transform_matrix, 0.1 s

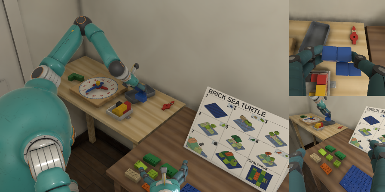R 444 -342 225, 30 91 -28, 95 -28 13, 126, tips 0 -75 146, 12 74 147, -12 74 147. L 533 249 148, 56 33 -76, 51 -86 0, 49, tips 0 33 145, 12 -33 146, -12 -33 146. Base. Camera 182 -974 1013, 24 78 -58, 96 -29 1
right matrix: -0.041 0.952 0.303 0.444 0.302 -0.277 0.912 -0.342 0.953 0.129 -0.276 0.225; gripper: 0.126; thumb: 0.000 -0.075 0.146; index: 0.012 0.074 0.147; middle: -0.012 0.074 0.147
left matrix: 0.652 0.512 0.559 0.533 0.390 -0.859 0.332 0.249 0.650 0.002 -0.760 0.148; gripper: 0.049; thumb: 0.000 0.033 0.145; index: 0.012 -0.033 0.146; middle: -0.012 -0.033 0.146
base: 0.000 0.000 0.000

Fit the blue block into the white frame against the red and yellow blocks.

right matrix: -0.041 0.952 0.303 0.444 0.302 -0.277 0.912 -0.342 0.952 0.129 -0.276 0.225
left matrix: 0.705 0.372 0.604 0.522 0.283 -0.928 0.241 0.253 0.650 0.002 -0.760 0.149; gripper: 0.034; thumb: 0.000 0.008 0.137; index: 0.012 -0.012 0.141; middle: -0.012 -0.012 0.141
